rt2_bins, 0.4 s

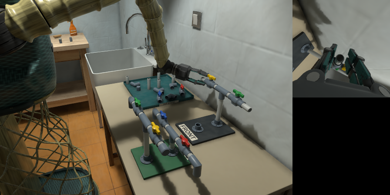R 915 -174 199, 68 -71 -17, 26 2 96, 36. Base. Camera 278 -1031 653, 30 82 -48, 94 -35 -2

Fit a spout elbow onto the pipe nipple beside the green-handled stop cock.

0 106 152 131 138 132 120 173 128 128 128
